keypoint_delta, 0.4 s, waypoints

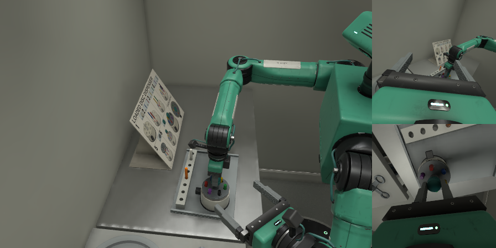R 89 845 718, 0 100 0, 22 0 97, 35. L 109 560 418, -58 7 81, 82 3 58, 110. Base. Camera 1777, -2 63 78, 100 2 0

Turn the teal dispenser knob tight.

R500501500468500532535500467 L500500500500500500500500500 B500500500
